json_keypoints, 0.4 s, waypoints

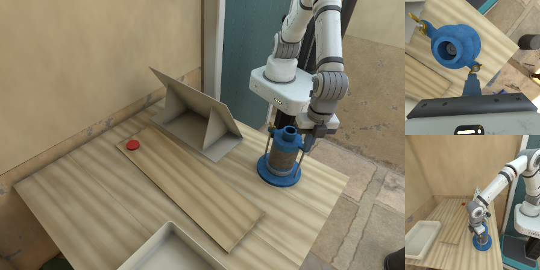R 422 455 198, 0 0 -100, -83 56 0, 0. Base. Camera 1022 757 778, -41 -62 -67, -84 55 0
{"arm": {"points": [422.6, 454.7, 317.7, 430.7, 449.5, 197.7, 414.2, 460.8, 197.8]}, "base": [0.0, 0.0, 0.000]}

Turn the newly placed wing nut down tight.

{"arm": {"points": [417.5, 425.4, 323.2, 427.3, 422.6, 203.2, 409.1, 430.8, 203.2]}, "base": [0.1, 0.0, 0.000]}
